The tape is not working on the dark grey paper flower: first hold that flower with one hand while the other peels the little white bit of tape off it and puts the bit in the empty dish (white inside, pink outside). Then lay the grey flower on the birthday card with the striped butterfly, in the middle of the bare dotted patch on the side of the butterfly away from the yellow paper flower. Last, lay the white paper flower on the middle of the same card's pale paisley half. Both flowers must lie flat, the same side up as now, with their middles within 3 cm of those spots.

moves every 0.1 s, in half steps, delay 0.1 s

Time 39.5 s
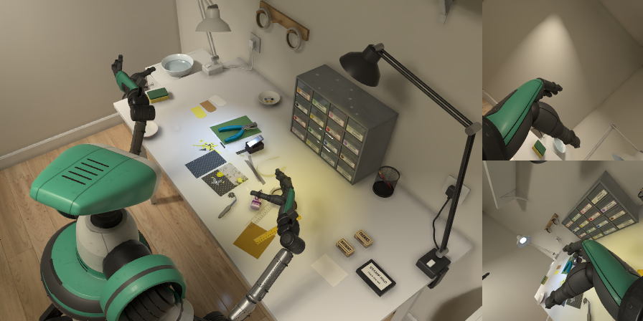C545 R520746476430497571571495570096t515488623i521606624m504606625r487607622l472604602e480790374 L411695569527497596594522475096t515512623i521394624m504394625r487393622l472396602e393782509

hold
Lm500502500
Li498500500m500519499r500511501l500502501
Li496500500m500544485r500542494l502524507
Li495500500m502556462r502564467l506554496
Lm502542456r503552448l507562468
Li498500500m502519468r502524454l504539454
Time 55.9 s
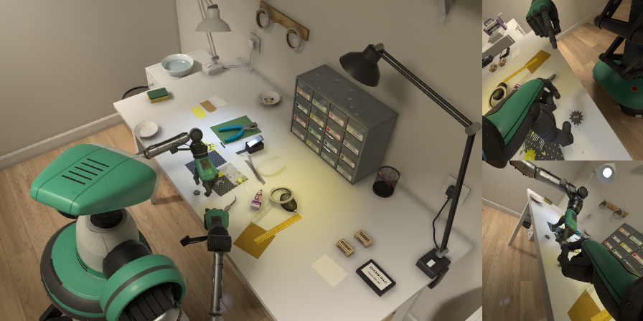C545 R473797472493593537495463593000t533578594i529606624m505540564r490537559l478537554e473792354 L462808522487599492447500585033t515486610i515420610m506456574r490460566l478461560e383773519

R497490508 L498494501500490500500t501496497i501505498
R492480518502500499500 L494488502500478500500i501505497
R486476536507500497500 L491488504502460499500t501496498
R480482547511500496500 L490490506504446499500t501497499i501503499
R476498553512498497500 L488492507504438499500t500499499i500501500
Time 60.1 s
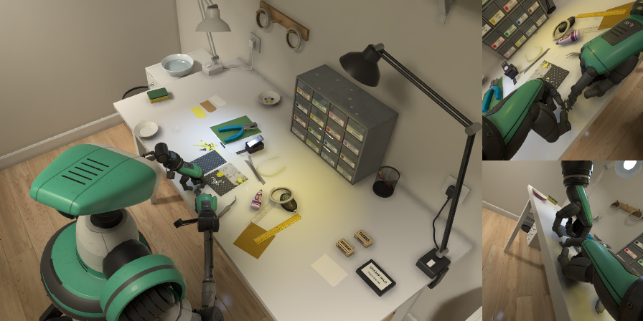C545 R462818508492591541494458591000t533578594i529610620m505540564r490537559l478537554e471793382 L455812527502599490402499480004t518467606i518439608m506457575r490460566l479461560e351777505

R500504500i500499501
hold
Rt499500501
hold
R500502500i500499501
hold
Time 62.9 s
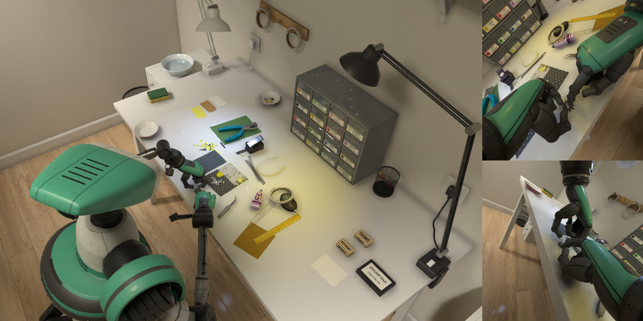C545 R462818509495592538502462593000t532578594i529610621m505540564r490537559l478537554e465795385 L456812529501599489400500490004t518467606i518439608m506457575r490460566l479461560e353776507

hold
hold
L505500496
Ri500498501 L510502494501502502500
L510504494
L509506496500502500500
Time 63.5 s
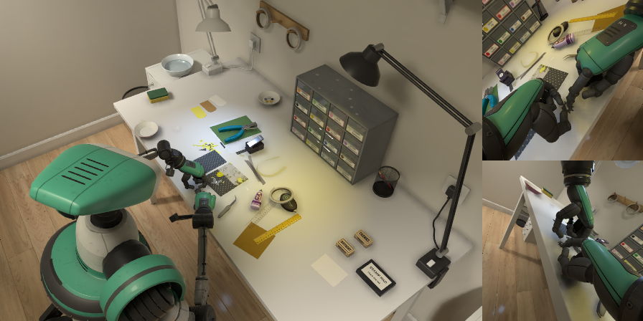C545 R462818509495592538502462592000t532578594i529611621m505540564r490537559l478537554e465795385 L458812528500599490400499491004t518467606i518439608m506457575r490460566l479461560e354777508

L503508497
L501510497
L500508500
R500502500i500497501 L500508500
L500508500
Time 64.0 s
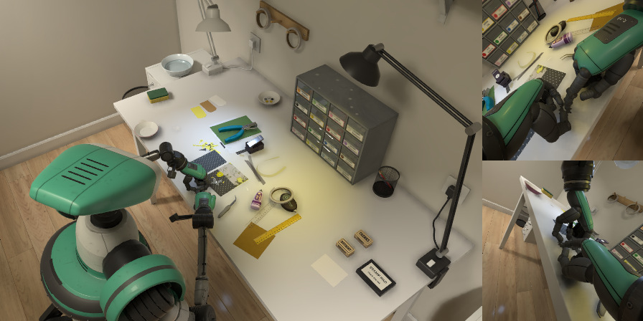C545 R462818509495592538502462592000t532578594i529611621m505540564r490537559l478537554e465795385 L458814527501599489400500491004t518467606i518439608m506457575r490460566l479461560e354777507

L500510500
hold
Lt500500501
hold
Li499500501
Lt500500502
Lt500496501i500504501
L498504501
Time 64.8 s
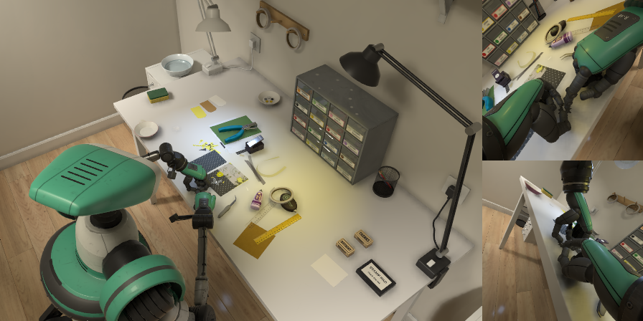C545 R462818509495592538502462592000t532578594i529610621m505540564r490537559l478537554e465795385 L458815527501599490400500491004t517467606i518439607m506457575r490460566l479461560e355778507

Li500505501
Ri500497501 Lt500502500i500505500
Ri500496501 Li501505500
Lt500502500i500500501
Lt500498499i500501499m500500498r500500499l500500499
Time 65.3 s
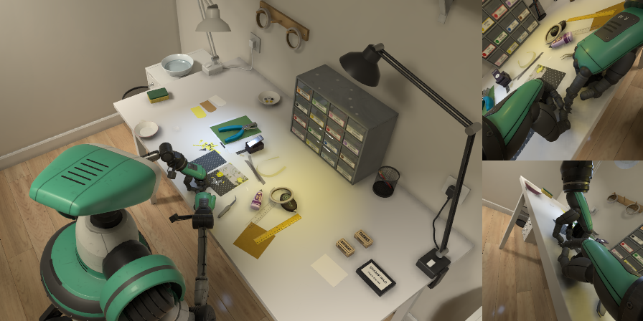C545 R462818509495592538502462592000t532578594i529609621m505540564r490537559l478537554e465795385 L459815527501599490400500491000t517466606i519446607m506457575r490460566l479461560e355777507

Lt500496499i500501499m500500497r500500497l500500497
L499504498i500502499m500500497
Lm500500497r500500497l501500497
Lt501497499i501503499m500500497r500500497l501499497
Ri499498501 Lm500500497r500500497
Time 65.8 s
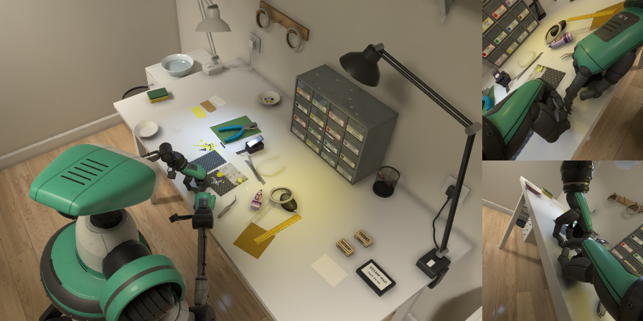C545 R462818509495592538502462592000t532578594i529609621m505540564r490537559l478537554e465795385 L458815527501599490400500491000t517465605i519445607m506456571r490460563l479461557e354777507

hold
L500504500m500500497r500500497l500500498
Ri499499500 L500502500
L500500500
L500498500i500504499m500499498r500499499l500499499
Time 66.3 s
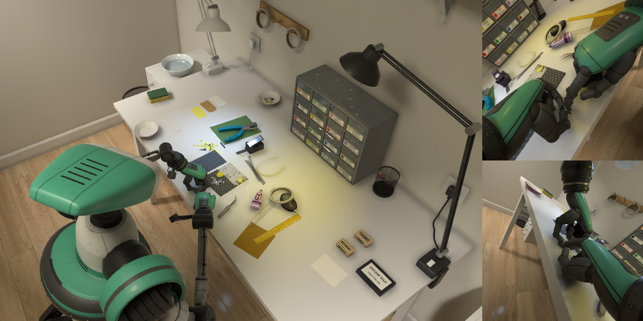C545 R462818509495592538502462592000t532578594i529609621m505540564r490537559l478537554e465795385 L458815528501599489400500491000t518465606i519445607m507456567r490460559l479460553e355777507

Ri499498501 L499496503
L500492504i500503499
L500490504t500498500r499498500
R500502500 Li500501500m500500502r499499501l500500501
hold
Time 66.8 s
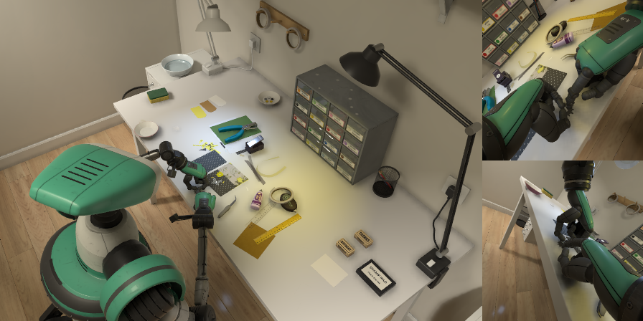C545 R462818509495592538502462592000t532578594i529610621m505540564r490537559l478537554e465795385 L458813528501599489400500491000t518463605i519448607m507455565r490459558l479459553e355777508

Lr500500502l500501502
Lm500500501
Lt500498499
Ri500498501 Lm500501501
L501498502496502500500
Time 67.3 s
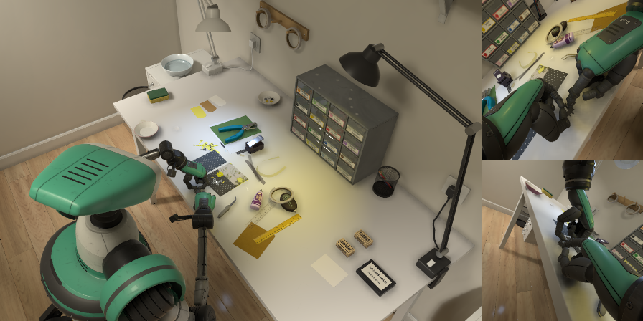C545 R462818509495592538502462592000t532578594i529610621m505540564r490537559l478537554e465795385 L458813528501599489400500491000t518463606i519448607m507456567r490458560l478460555e355777508

L499498503491502499500m500500501
L500496504487500499500
L500494504484500498500
L500494504480500499500
L500494504480500499500
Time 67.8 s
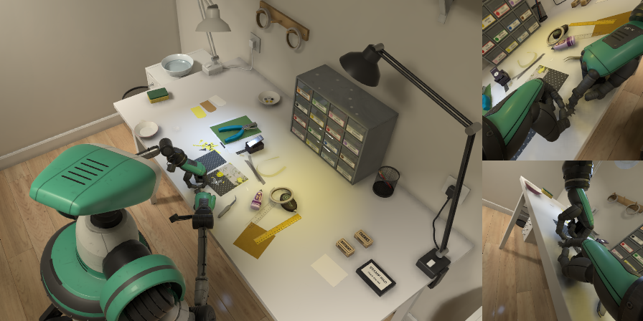C545 R462818509495592538502462592000t532578594i529610621m505540564r490537559l478537554e465795385 L458812529502597478400500492000t518463606i519448607m507456568r490458560l478460555e356777509

L501494502480498499500
L501496502484500498500
L500498500488500498500
L499498503494500500500
hold
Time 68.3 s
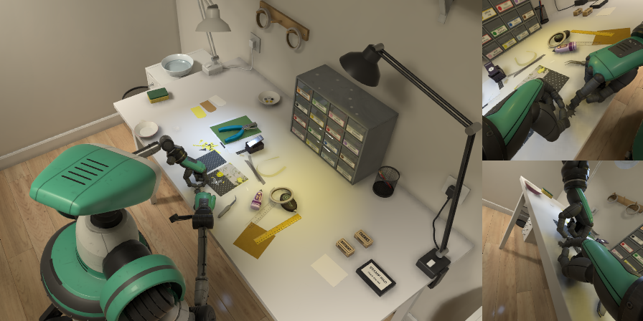C545 R462818509495592538502462592000t532578594i529610621m505540564r490537559l478537554e465795385 L458811529503594466400500492000t518463606i519448607m507456568r490458560l478460555e358778509

L500500500
hold
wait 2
L498498501
L497496503500498500500
Ri499497501 L496494506
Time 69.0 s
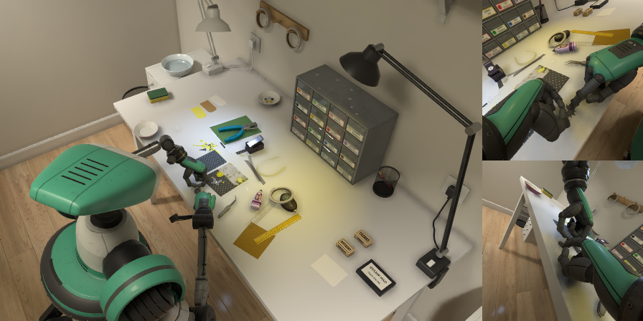C545 R462818509495592538502462592000t532578594i529610621m505540564r490537559l478537554e465795385 L458811529503594466400500491000t518463606i519448607m507456568r490458560l478460555e358778509

L494492511500496500500
L491488514500494500500
L485484521500490500500
L481482527500488500500
R502494495 L475480536500486500500
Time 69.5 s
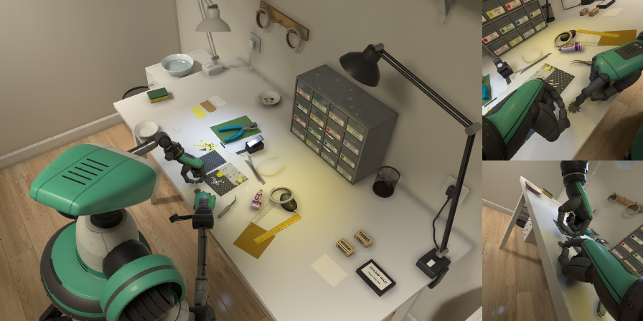C545 R462818509495592538502462592000t532578594i528610621m505540564r490537559l478537554e465795385 L455807533505594466401500485000t518463606i519448607m507456568r490458560l478460555e355776509

R504484488 L470480544500484500500
R512468476499504498500i500498501 L464482551500482500500
R521456461501508497500i501501500 L459482555500480500500
R536448443505518496500i501502499e505506448 L454482559500478500500e484496493
R545446429507526495500e498508434 L454486563501478502500
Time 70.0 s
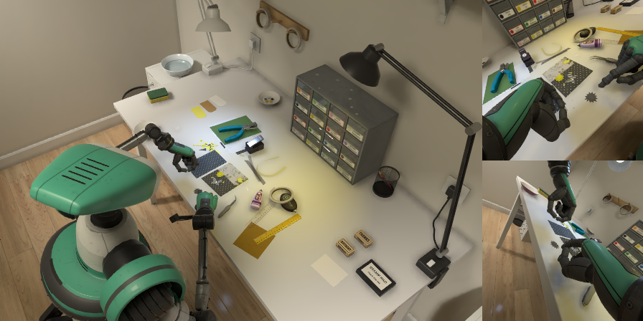C545 R466810501499592539507461592000t532578594i529608622m505540564r490537559l478537554e466796378 L446803546511594467405500469000t518463606i519448607m507456568r490458560l478460555e350774508

R555444422509530494500e489508429 L452490564501476502500
R561448420508530493500i500501500e483506429 L451490567501476502500
R567452418508530493500e487502430 L449492567500476500500
R568456417508528493500 L451494567500476500500
R571460418507526495500 L450496565501476502500
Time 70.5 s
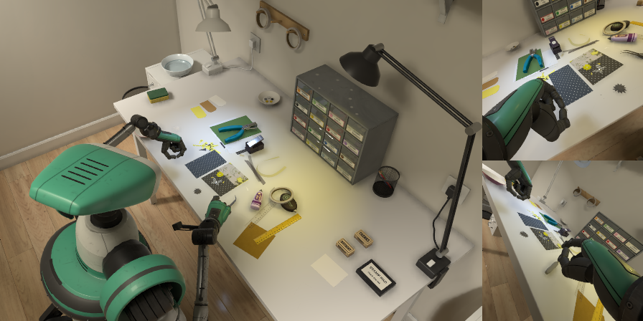C545 R482797481515588545527453584000t532578594i529610621m505540564r490537559l478537554e464797360 L434801563517594470414500450000t518463606i519448607m507456568r490458560l478460555e347773507

R573462418507524495500 L450498565501476502500
R575464419506522493500 L451498567501476502500
R577466418506522493500 L453500566502476499500
R578468420507522495500 L453500566502476499500
R578470420505522496500 L451502567500476500500
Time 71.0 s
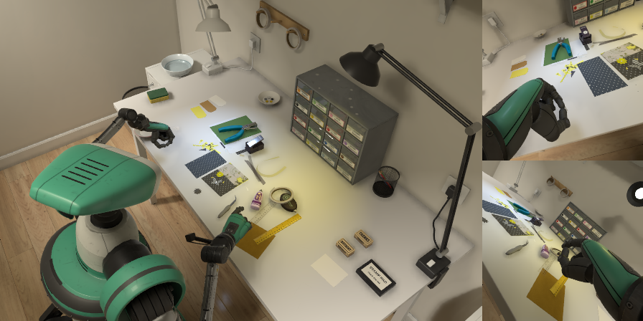C545 R501788461527585546541447574000t532578594i529610622m505540564r490537559l478537554e463792343 L422800580523594474426500433000t518463606i519448607m507456568r490458560l478460555e347771508

R580472419504522494500 L451502567501476502500
R582474420504522494500 L451504567501476502500
R582478420507520495500 L453504566503476501500
R582478420507520495500 L453504566503476501500
R583480422505520496500 L456506563503478501500
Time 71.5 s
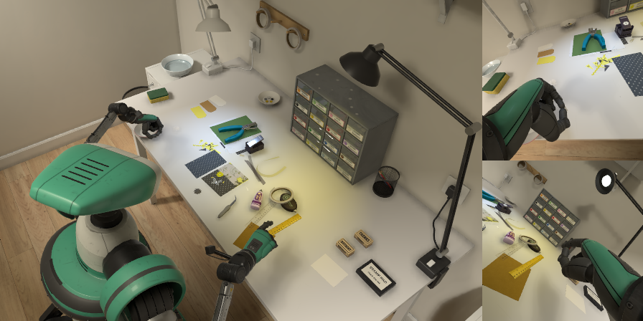C545 R522781440539581544551441563000t532578594i529610622m505540564r490537559l478537554e462784328 L409801597528594480442500419000t518463606i519448607m507456568r490458560l478460555e348768512

R586482423505520496500 L456508558500478500500i501502499
R586486423504520494500 L461508554500480500500t500497499m500500499r500500499
R586488423504522494500 L466508550501482502500i501503499l501499499
R584490428505520496500 L471508541501486502500t500497499i500503499m500500498r500500498
R579492434505518496500 L475506536503486501500
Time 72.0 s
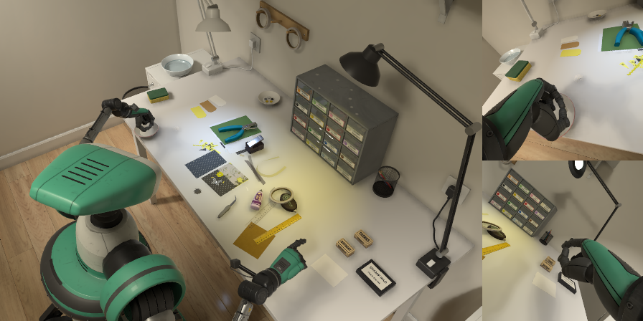C545 R544778421549578540559437551000t532578594i529610622m505540564r490537559l478537554e461779321 L400803611531594484456499410000t518462605i520449607m507456567r490458560l479459554e352765517

R570494442505516496500 L481506527503490501500l500500499
R560496451505514496500 L487504520500492500500t500498500
R547498460503512497500 L491502514500494500500m500500501r500500501l500500501
R538498470501510497500 L494502511
R524500480501508497500
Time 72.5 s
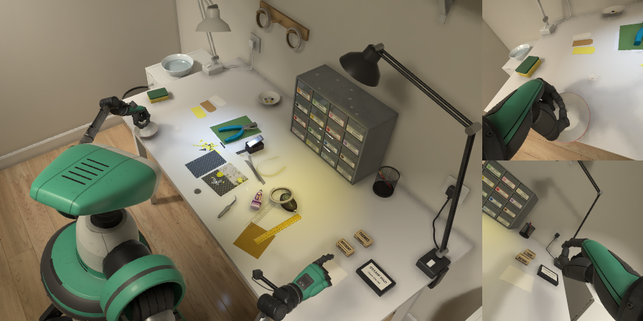C545 R559777409555575537562434542000t532578594i529610622m505540564r490537559l478537554e462778320 L397805616532594486462500408000t518461606i519449607m507456567r490458559l478459554e353763519

R515498488 Lm500500501r500500501
R506500493
Ll501501500
R500500500
hold
hold
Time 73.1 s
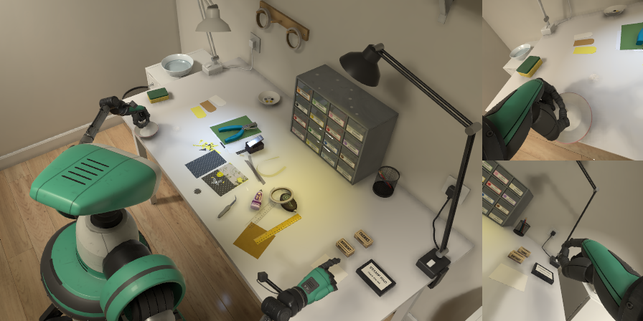C545 R561776407556574536562433540000t532578594i529610622m505540564r490537559l478537554e462778320 L397805616531594487462500408000t518461606i519449607m507456567r490459560l479460554e354763519

L500502500503498507500
L502506499506500515500
L504510499511500522500
L504512500512500525500
L504516500512500530500
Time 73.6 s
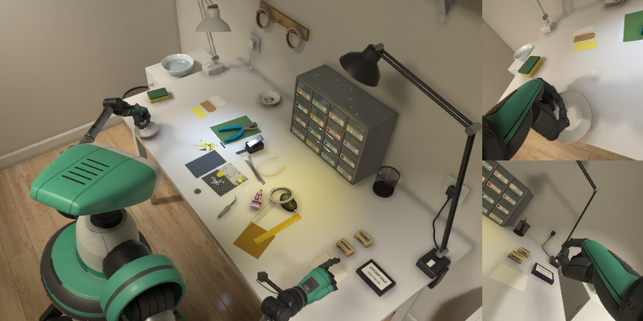C545 R561776407556574536562433541000t532578594i529610622m505540564r490537559l478537554e462778321 L397807616518598492462500407000t518461606i519449607m507456567r490459560l479460554e352763518

L506518500512500530500
L504518499511500528500
L504516499511500523500
L504514499509500518500e495492504
L502512499505500513500e499494503
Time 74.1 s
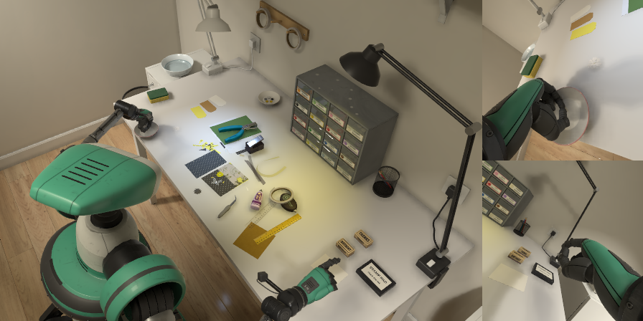C545 R561776407556574536562433541000t532578594i529610622m505540564r490537559l478537554e462778321 L397811617496600502462500407000t518461606i519449607m507456567r490459560l479460554e351762518

L500510500e501498502
L500508500
L500506500
hold
hold
Lt500499499i500500499m500500501l500500501
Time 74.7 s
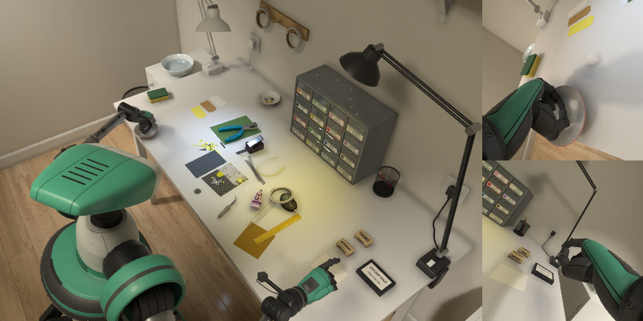C545 R561776407556574536562433540000t532578594i529610622m505540564r490537559l478537554e462778321 L397813617494600503462500407000t518461606i519449607m507456567r490459560l479460554e351762519

Lt499503500i499495500m500500502r500500502l500500502
Lt500507502i499489501r500500503l501502503
Lt500508501i499488501m500500502r500499503l501502503
Lt500506500i498489501m499500502r500500502l500501502
Lt500504500i499492501m499500505r500500502
Li499494501l500499501
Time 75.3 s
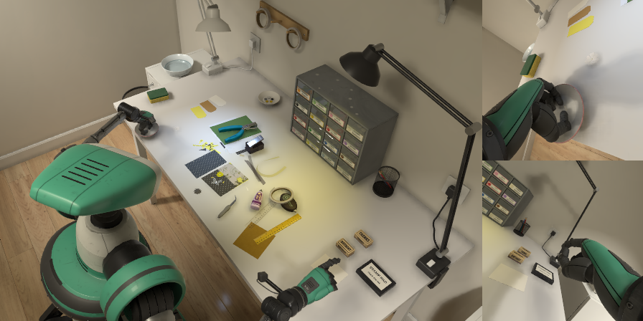C545 R561776407556574536562433540000t532578594i529610622m505540564r490537559l478537554e462778321 L397813617494600503462500407006t518468606i518438607m506456571r490458564l479462558e351762519

Lt500503500m500500502r500501501
Lm500500501r500501501l500499501
Lt500503501
Lt500502501
Lt500499500i500501500m500500499r500500499l500500499
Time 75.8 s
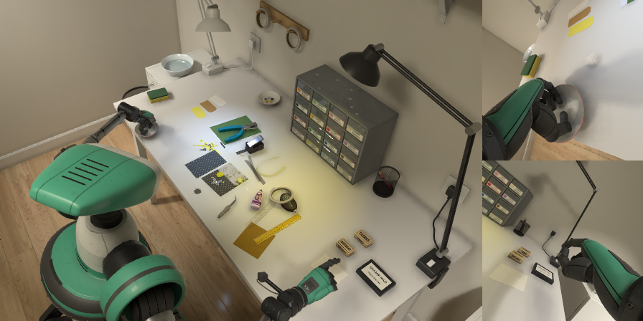C545 R561776407556574536562433540000t532578594i529610622m505540564r490537559l478537554e462778321 L397813617494600503462500407008t517469606i518436607m506457574r490460566l478461559e351762519

Lt500497499i500503499m500500497r500500497l501500497
hold
L500500500i500503499m500500497r500500497
L500492500i500501500m500500497r500500497l500500498
L498480501i500500501m500500497l500500498
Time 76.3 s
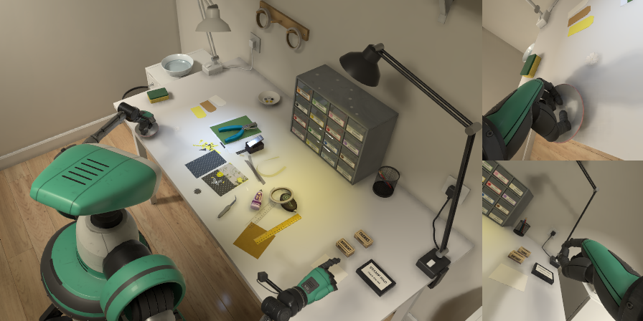C545 R561776407556574536562433541000t532578594i529610622m505540564r490537559l478537554e462779321 L397813617494600502462500407003t517466605i518439606m506457571r490460562l479461556e351762519

L497466503t500503502i499497502m500501503r500501503l500500503
L493462503
L491466504t500503501l500500504
L493476503m500499502r500500502
L496486501r500499501
